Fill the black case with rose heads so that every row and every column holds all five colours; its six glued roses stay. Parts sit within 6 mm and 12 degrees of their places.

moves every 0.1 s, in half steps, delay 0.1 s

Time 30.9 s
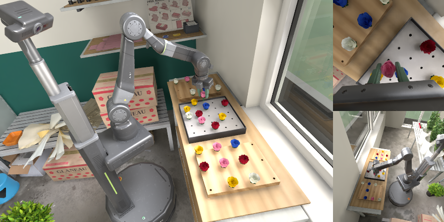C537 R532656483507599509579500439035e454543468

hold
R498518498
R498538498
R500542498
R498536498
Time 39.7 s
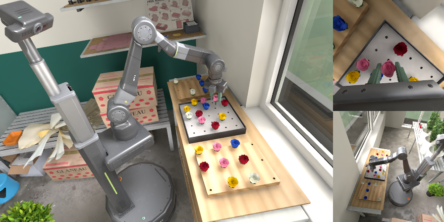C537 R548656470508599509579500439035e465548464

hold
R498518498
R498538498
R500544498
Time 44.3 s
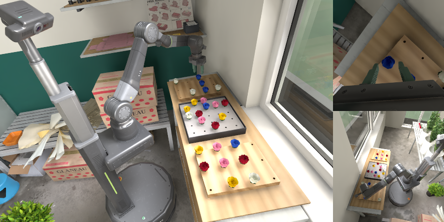C537 R535657560507599509579500439052e462562506

R498546498500500500496
R498550498
R500540498
R500526498500500498497
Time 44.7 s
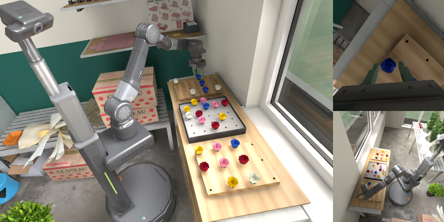C537 R535665560507599509579500439049e464564507

R498518498
R498508498500500500497
hold
R500498498500500500497
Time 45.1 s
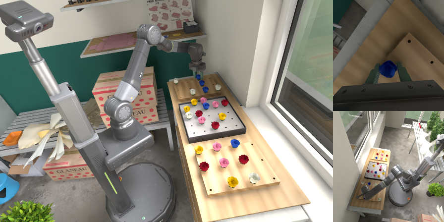C537 R535670560508599509579500439043e465566509

hold
hold
R498498498500500500497
R498494498
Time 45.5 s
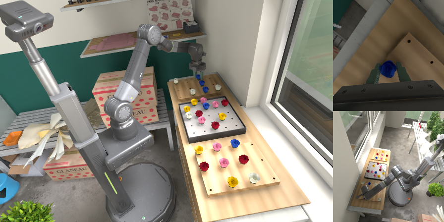C537 R535670560507599509579500439039e465566509

R498474498
R498448496502500500497
R495424484
R489412469
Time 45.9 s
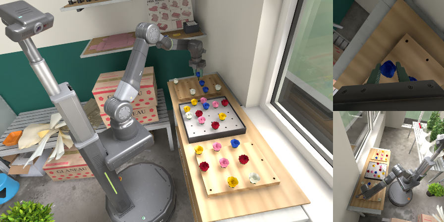C537 R535660559507599510579500439037e462562505

R476422442
R468444417498500500497
R465466403500500500496
R462484399500500500508
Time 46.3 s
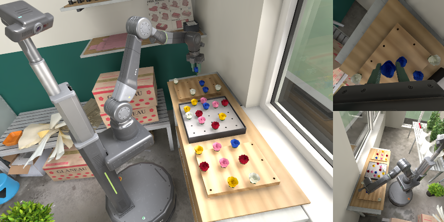C537 R530647546508599509579500439036e456553496

R460492397498500500508
R460496397
R460498397
R460498397
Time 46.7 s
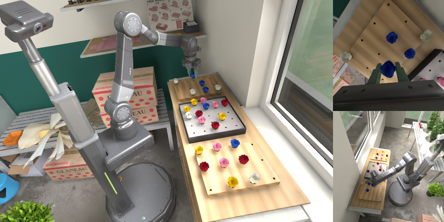C537 R521646523508599509579500439035e446544482

R460498397
R460498395
R460500395
R460504399
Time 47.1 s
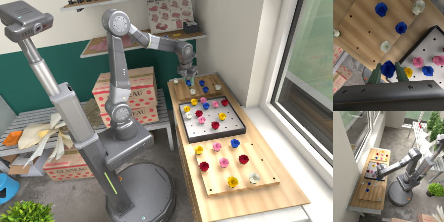C537 R513646500508599510579500439035e437538469

R463518405
R468532417
R479540446
R490540475
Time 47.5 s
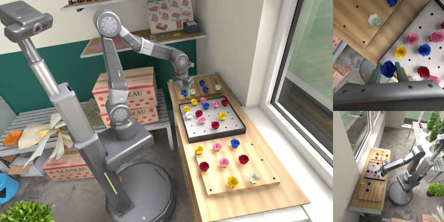C537 R505652480508599509579500439035e430536461

R495526492
R498508498
hold
hold
hold
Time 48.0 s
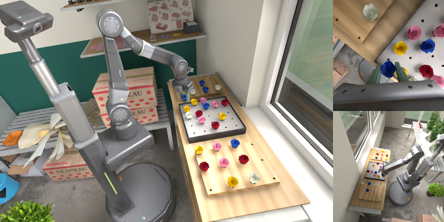C537 R505656479508599509579499439035e432536461

hold
R500500502
hold
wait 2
R498520500
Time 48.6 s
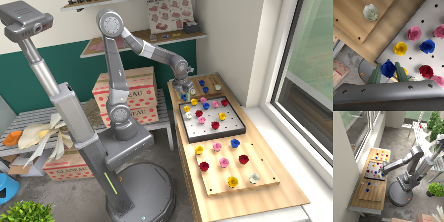C537 R505656479508599509579499439035e432536462

R496540500
R498544500
R498536500
R498528500
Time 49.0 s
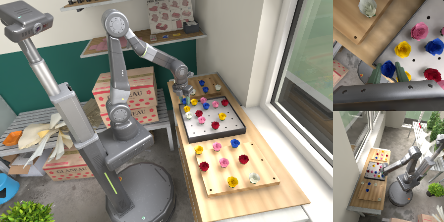C537 R505664479507599509579500439035e437537464

R498520498500500500517
hold
hold
hold
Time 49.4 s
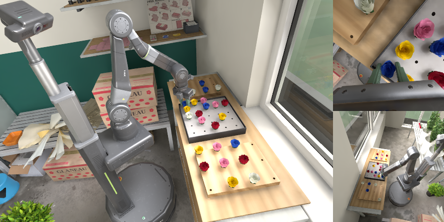C537 R504667479507599509579500439051e440538465

hold
R500500500
hold
hold
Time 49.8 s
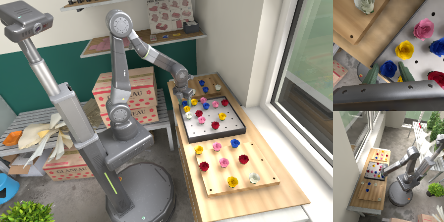C537 R505667479507599509579500439052e441538465

hold
R498494500
R498466500
R498438504
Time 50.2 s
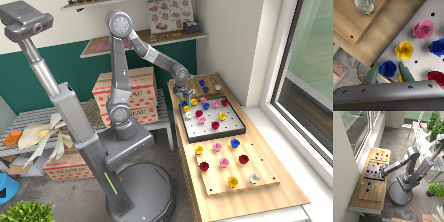C537 R505664479507599509579500439052e438538464

R494432527
R491442553
R487462580
R485482596
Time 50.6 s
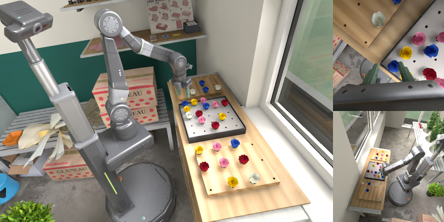C537 R503652487508599509579499439052e430536462

R483496602
R483500602
R483500602
R483500602502500500500
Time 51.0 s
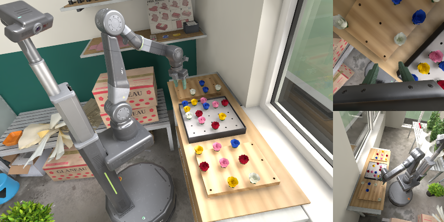C537 R500651512508599508579499439052e431537471

R483500602
R483500602
R483502602
R485502600
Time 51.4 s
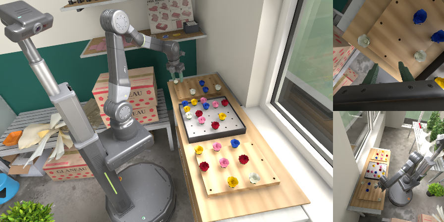C537 R496651535508599509579499439052e434540481

R485508596
R486514586
R490524561
R495528533
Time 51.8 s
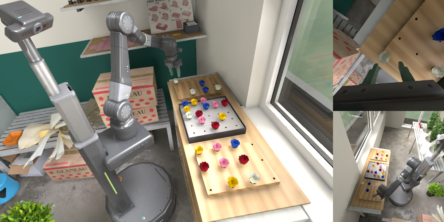C537 R493654553508599509579499439052e436544491

R497518512
hold
hold
hold
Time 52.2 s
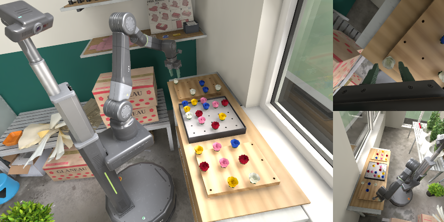C537 R493657556508599509579499439052e437546495

hold
hold
hold
R500498496
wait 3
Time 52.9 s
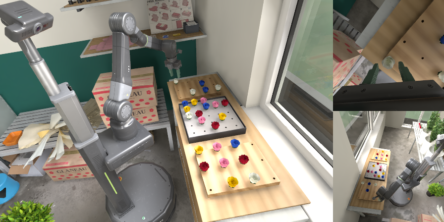C537 R493657555508599509579500439052e437546495

R498524496500500500497
R498548496
R500550498
R500538498
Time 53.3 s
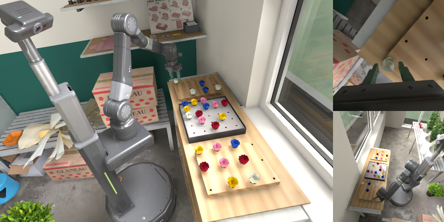C537 R493664555507599509579500439051e439547497

R500526498500500500497
R498516498
R498506498502500500497
hold
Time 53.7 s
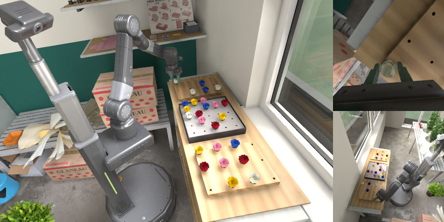C537 R493670555507599509579500439043e441549501

R500498498500500500497
hold
hold
R500498498500500500497
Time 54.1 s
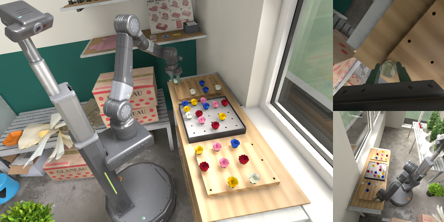C537 R493670555507599509579500439041e441549501

R500494498
R498476498
R500452496500500500497
R503428488
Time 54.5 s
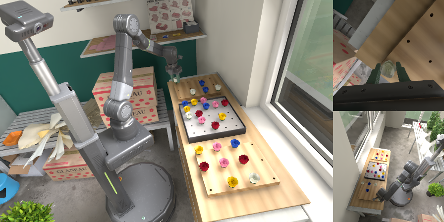C537 R493666555507599509579500439038e440549500

R508416473
R515424446
R523442424500500500497
R528464409500500500496
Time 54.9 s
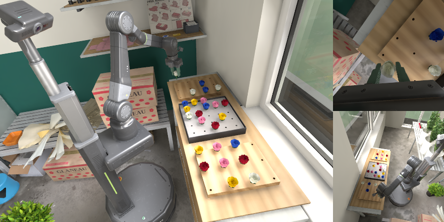C537 R496650547507599509579500439037e436543489

R529480401500500500508
R529490399500500500508
R529496399
R529498401
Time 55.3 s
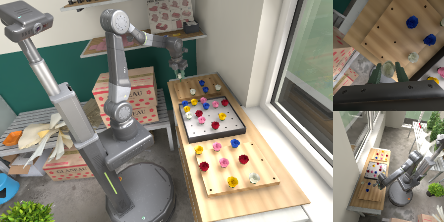C537 R502646525507599510579501439035e434539477

R531498401
R531500401
R529498399
R529498399
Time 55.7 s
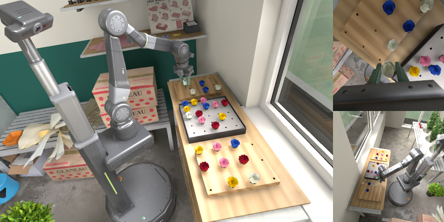C537 R510646501507599510579501439035e433537467

R529500401
R531502401
R529504403
R528518411
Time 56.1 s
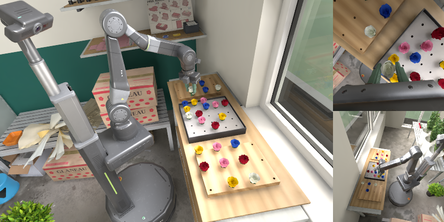C537 R516646481507599510579501439035e435537463

R523534424
R515542450
R506538477
R499524494
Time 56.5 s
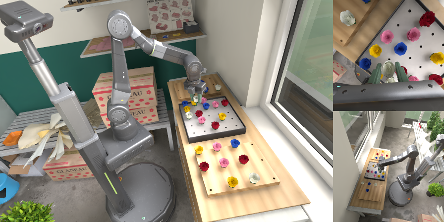C537 R520655467507599510579500439035e444539460

hold
hold
R498498500
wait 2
R498498502
hold
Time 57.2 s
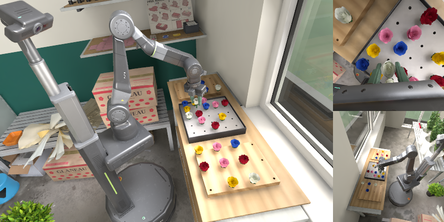C537 R520656467507599509579500439035e444539461

R498500502
hold
hold
hold
R496520500
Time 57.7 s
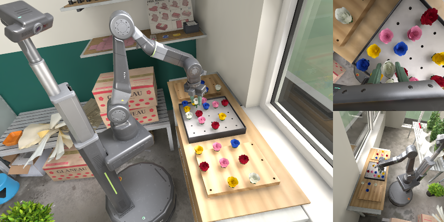C537 R520656467507599509579500439035e444539461

R496540498
R498542498
R498536500
R498526500
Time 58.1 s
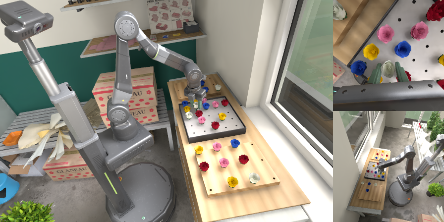C537 R520663467507599509579500439035e448541462

R498518500500500498517
R498510500
R498502500500500500500
hold
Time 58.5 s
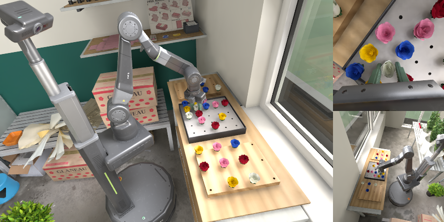C537 R520667467508599509579500439035e451542462

hold
hold
hold
hold
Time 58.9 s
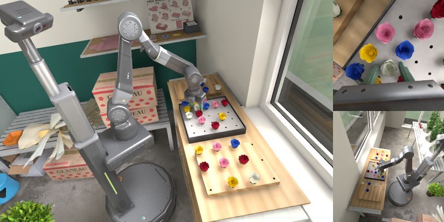C537 R520667467508599509579500439052e452542462

R498494500
R498464500
R496434504
R497430530
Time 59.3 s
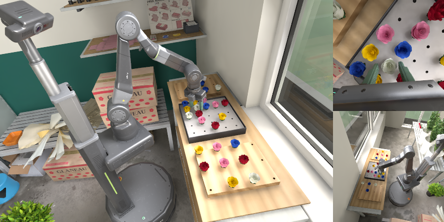C537 R520662467508599509579500439052e449541462

R498442562
R498464589
R498484603
R498496609
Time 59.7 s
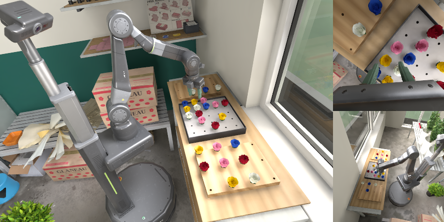C537 R520651482508599509579499439052e441539464

R498502611
R498508605
R499514595
R498524568
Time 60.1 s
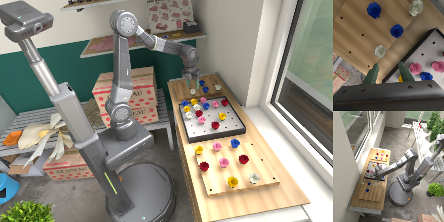C537 R520652505508599509579499439052e444541472

R498530540
R498520516
hold
hold
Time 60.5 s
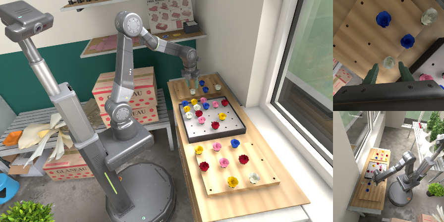C537 R520657514508599509579500439052e447543479

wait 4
R500498498
hold
R498498498
hold
hold
R498524498500500500497
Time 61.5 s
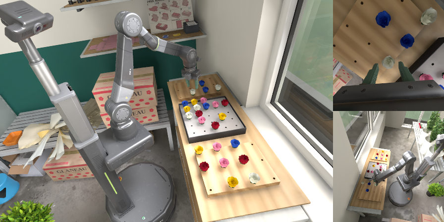C537 R520657513508599509579500439052e447543478

R498548498500500500496
R500550500
R500540498
R498528498
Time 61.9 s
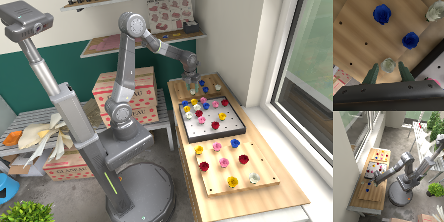C537 R520666513507599509579500439048e452546482

R498516498500500500497
R498506500
R498502498500500500497
hold
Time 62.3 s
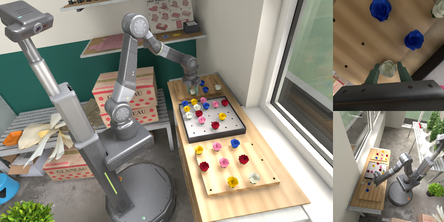C537 R520670513507599509579500439045e454547483

R498498498500500500497
hold
hold
R498494500500500498497
R498474500
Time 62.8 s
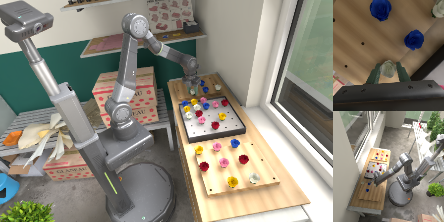C537 R520670513507599509579500439040e454547483

R498448496500500500500
R502424484500500500497
R507412469
R513424441
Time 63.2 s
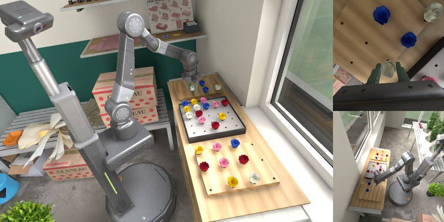C537 R520659512508599509579499439037e448544479

R520446416
R523468401500500502497
R524482395500500500496
R526492395500500500508
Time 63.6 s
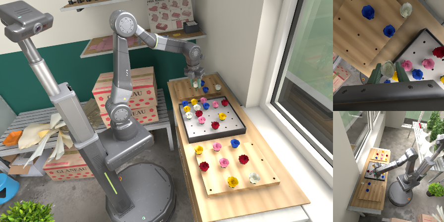C537 R525646492507599510579500439035e444540467

R524496393
R524498393498500500508
R524500395
R524502395
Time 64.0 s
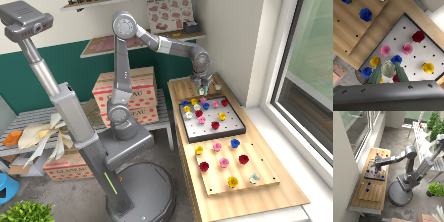C537 R530646472507599510579501439034e446540462

R524504395
R523516401
R520532416
R513542445
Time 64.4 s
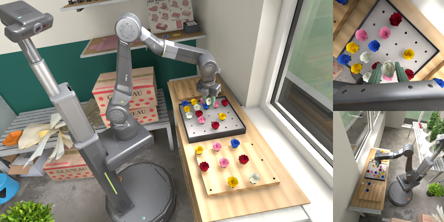C537 R536649446507599510579501439034e455543454

R504542474
R499524492
R498506500
hold
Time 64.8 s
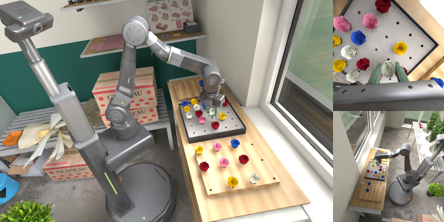C537 R538656441507599509579500439034e459545452

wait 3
R496498502
R496498504
hold
hold
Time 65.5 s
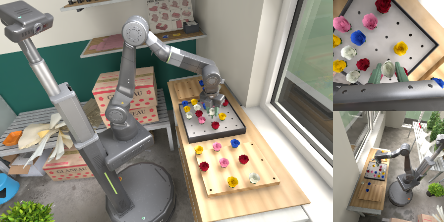C537 R538656441507599509579500439034e459545452

hold
R498520498
R498540498
R498544500
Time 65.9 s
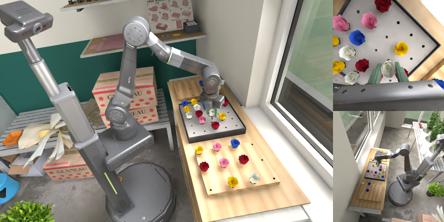C537 R538660441507599509579500439034e461546452

R496536500
R496526500
R496518500500500498518
R498508500
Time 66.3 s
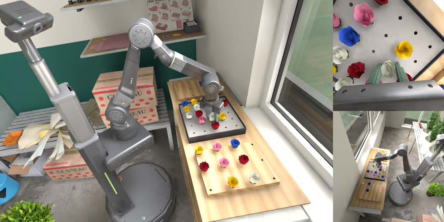C537 R538666441507599509579500439034e465548452

hold
hold
hold
hold
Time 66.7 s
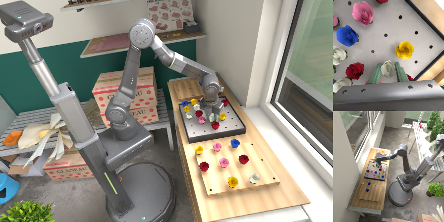C537 R538667441508599509579500439051e465548452

hold
hold
hold
hold
